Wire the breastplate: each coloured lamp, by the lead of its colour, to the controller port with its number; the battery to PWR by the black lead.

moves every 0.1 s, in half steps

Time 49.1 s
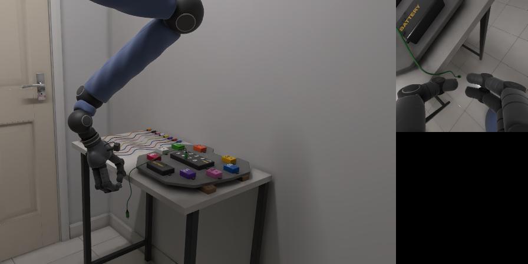C515 R438632536543589516479527406014t500481659i515518660m485517660e488484511

R497614495486472487500e462570545
R499614496495488495500e476572502
R498604499e496576452
R499580498e506566428
R499552496e506546436
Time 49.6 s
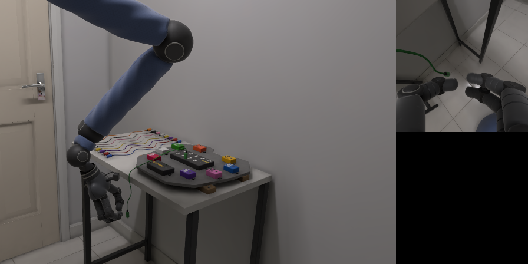C515 R438661535547587516494521402014t500481659i515518660m485517660e481505510

R496526499e506520461
R496508501e506502482
R497498503e505494495
hold
R498496501500500500500
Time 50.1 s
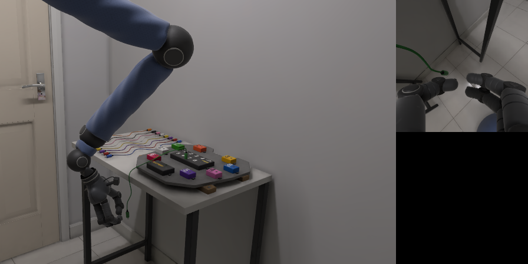C515 R438664536546587516494521403014t500481659i515518660m485517660e482508505

R498496499
hold
hold
hold
R497500513502500501500e503502487
R499504527e506508474
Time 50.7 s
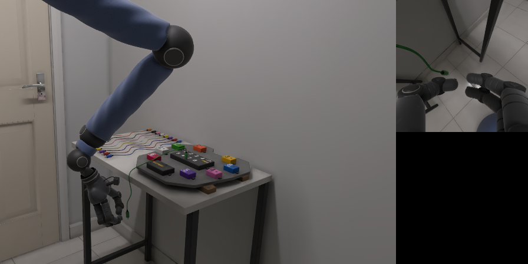C515 R438664537546587517494522403014t500481659i515518660m485517660e482508504

R501508535503500503500e505512465
R501508537503500503500e505510472
R503508534503500503500e502506485
R506506531e503504487
R513504526e506502482
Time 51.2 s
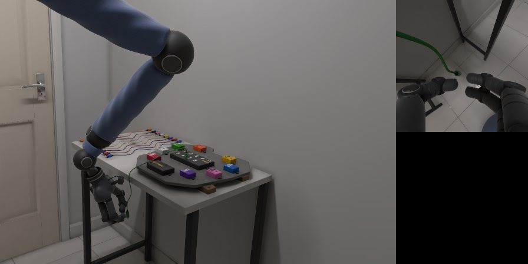C515 R439667546544588518493523403014t500481659i515518660m485517660e483512498

R517504516e507500480
R515500510
R511500503
hold
hold
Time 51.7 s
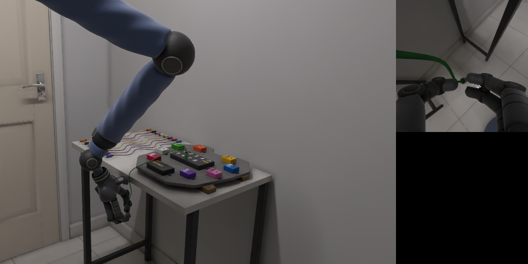C515 R443668548544588518493523403014t500481659i515518660m485517660e483512495

hold
Rt500504500i500496500m500496500
Rt500505500i500495500m500495500
Ri500495500m500495500
Rt500504500i500495500m500495500
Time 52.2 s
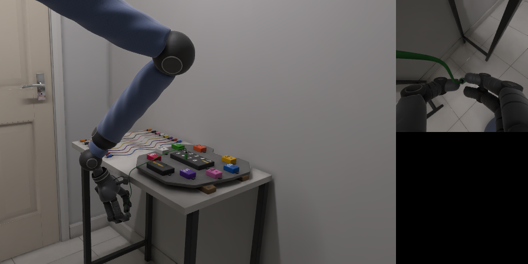C515 R443668548544588518493524403006t500485659i515514660m485513660e483512495

Rt500499500i500500499m500495500
Rt500498500m500495500
Rt500502498i500497498m500499499
Rt500509495i500492497m500495496
Rt500514492i500487494m500492494
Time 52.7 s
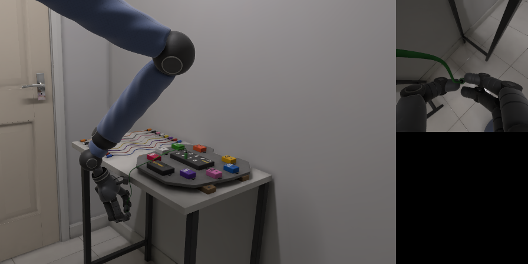C515 R443668548544588518493524403002t500486658i515513660m485508659e483512495

Rt500514492i500487493m500491494
Ri500485492
Ri500484492m500496498
Rt500512493m500496499
hold
Ri500483492
R496494499
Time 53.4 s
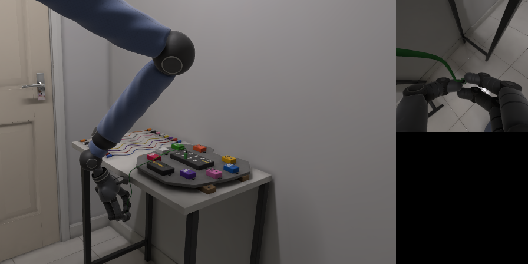C515 R443668548544588518493524403000t500489657i515513660m485501656e483512495

R485484490
R473470476
R462438466t500513493i500482491m500496498
R458408466
R471380475500496500500
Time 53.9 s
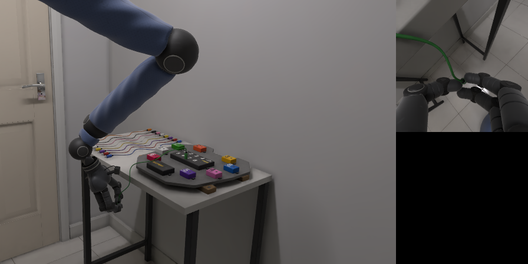C515 R435653542543588519493524403000t500489658i515513661m485501656e486510489

R487368489498492501500e529448470
R498360501498486501500e531432475
R502360506496482499500e532428481
R507362511496478499500t500512493i500481489e532422471
R513362519496476499500e530416463
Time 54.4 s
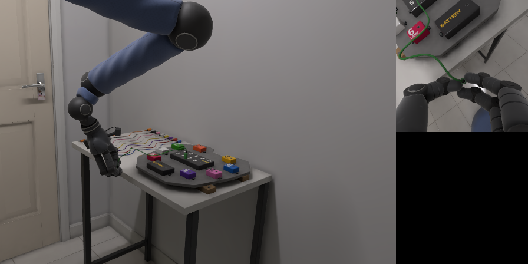C515 R435621542539589523506523403000t500489658i515513661m485501656e493494482

R522366527496474499500e530410451
R528370534496472499500
R539380548496470499500
R549392562496468499500
R564418578498468499500
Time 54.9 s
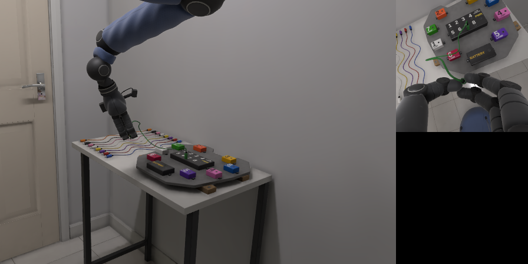C515 R446588555532590530534519408000t500489658i515513661m485501656e500473467

R576444592499470498500e507460438
R584470600499470498500e503474458
R587484603501470498500e503484470
R587490603501470498500e500494485
R588490601503470497500e498494499
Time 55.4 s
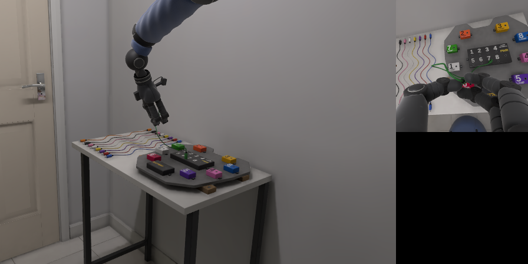C515 R466582578525590536555517418000t500489658i515513661m485501656e501466460

R589492603503472497500
R586500599503476497500
R569528589503478495500
R548560574503482495500
R526584551503488497500t500512494i500481488e493536543
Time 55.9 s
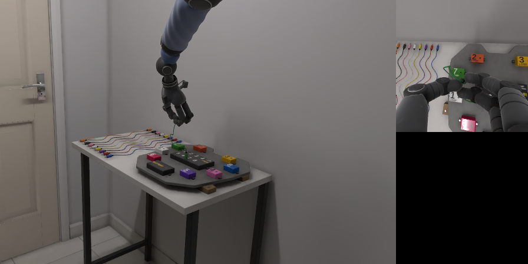C515 R487590604518589542573516433000t500489658i515513661m485501656e500469469

R508588531
R497570513
R495546505
R496522501
hold
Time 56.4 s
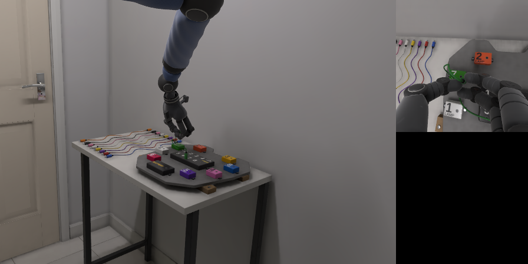C515 R487603608518589543573517434000t500489658i515513661m485501656e498475476

hold
hold
hold
R495502505
R493508514t500511494i500480487
R493512520
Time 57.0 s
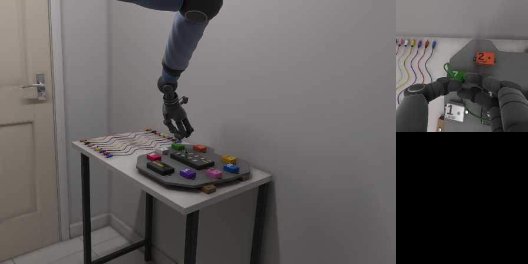C515 R486605609518589543573517434000t500489658i515513661m485501656e498476478

R495516520500502500500
R494520516
R494522510
R497520503t500514491i500483492m500495497
R496516499
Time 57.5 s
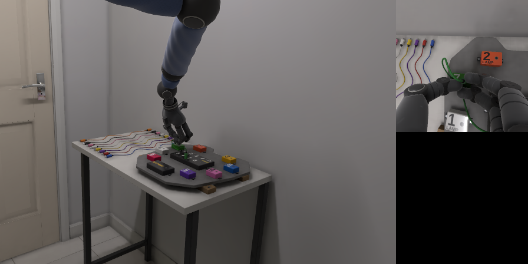C515 R486611613518589542573517434000t500489658i515513661m485501656e497479482

R498512499
R498508499
R498506501
R498508499
R498510499
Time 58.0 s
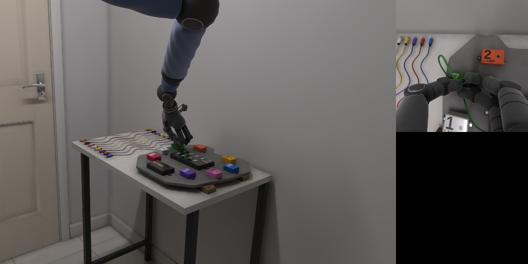C515 R486613613518589543573517434000t500490658i515514661m485501657e496481483

R498510499
hold
hold
hold
R498506499t500517489i500480490m500493496
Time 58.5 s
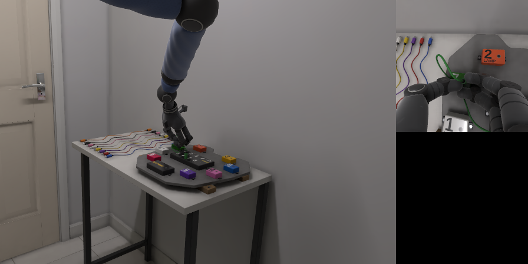C515 R486614613518588543573517434000t500490658i515513661m485501656e496481483

R496508499t500522484i500475486m500488492
R496510499t500523483i500474485m500488491
R497512497
R497512497
R497514497
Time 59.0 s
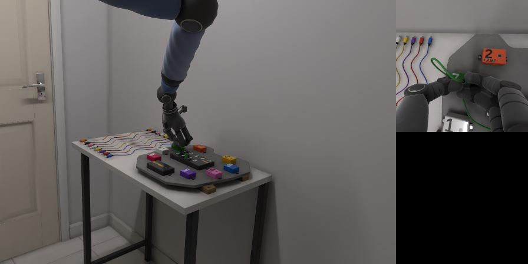C515 R486615613519589543573517434000t500490657i515514661m485500656e496482484

R497516497
hold
hold
R498516494493500504500
R498518494485500506500
R498522494485500506500
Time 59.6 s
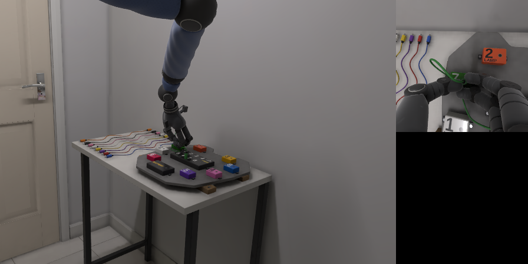C515 R486615613517591538573515433000t500490657i515514660m485500656e495481487

R496522493486500504500
R497524490486500504500
R497526490487500505500
hold
hold
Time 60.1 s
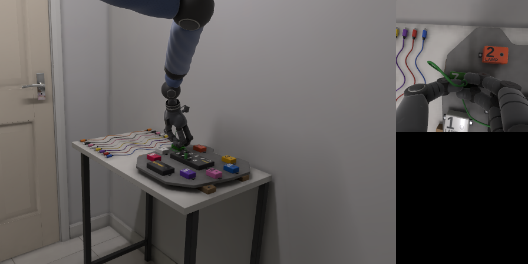C515 R486616613513594530572512432000t500491656i515513660m485499655e494481493

hold
R496526486e498508501
R496530485500500500500e499510496
R496532485e498514494
R496536485500500500500e497518497
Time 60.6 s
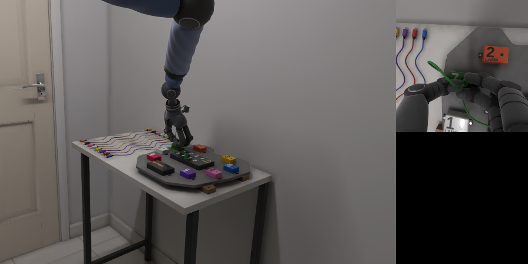C515 R486616613513594530573512432000t500491656i515513660m485499655e494480493

hold
hold
R496522491
R497508497500500500500
R498500499
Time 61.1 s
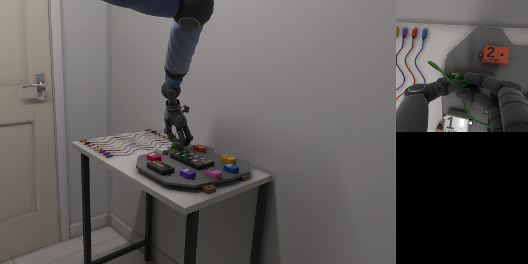C515 R486616613513595530573511432000t500491656i515513660m485499655e494480494

R498494499
R497492497
R497492497
R497492497
hold
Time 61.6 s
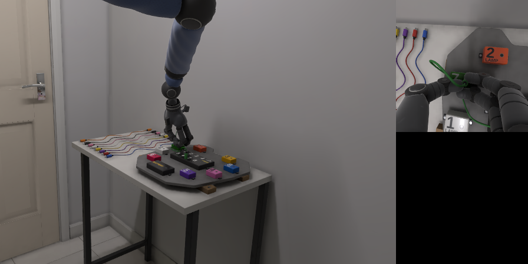C515 R486615613513594530573511432000t500492657i515514662m485499655e495480493

hold
Rt500519486i500476486m500491494
Rt500508494i500486492m500501499
Rt500494500i500499497m500513503
Rt500490502i500504498m500517504
Rt500489502m500518505
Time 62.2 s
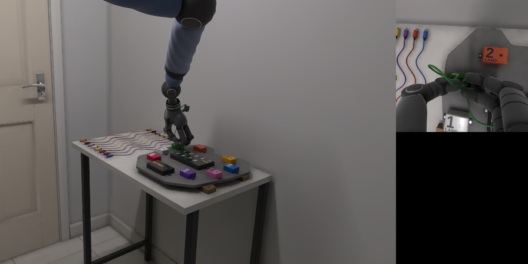C515 R486615613513594530573512432002t500487657i515515661m485508657e495480492

Ri500503498m500515504
Rt500497501m500513504
Rt500501500
Rt500501500m500509504
hold
Ri500499500m500508505
hold
Ri500498500m500507505
R498492494
